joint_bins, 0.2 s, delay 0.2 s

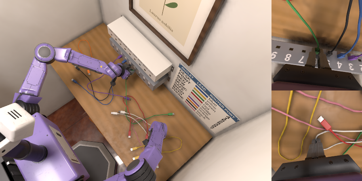R joints 126 15 19 94 -31 -41 33, 550 -204 17, 11 2 -99, -18 98 0, 4. L joints 113 38 55 96 -98 -57 86, 661 189 123, 63 1 -77, -1 100 0, 14. Torso joints 722. Base. Camera 290 -302 1220, 26 31 -91, 78 -63 1

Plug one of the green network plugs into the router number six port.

128 128 128 128 128 128 128 0 128 128 128 128 126 129 129 0 128 128 128 128
